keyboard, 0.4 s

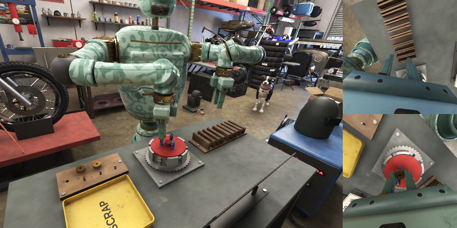R -12 324 513, 1 100 0, 8 0 100, 24. L 216 263 679, 0 100 1, 10 1 -99, 34. Base. Camera 1304, 3 43 90, 100 -6 0

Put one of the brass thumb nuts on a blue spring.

R> f1 w1 q35 z15
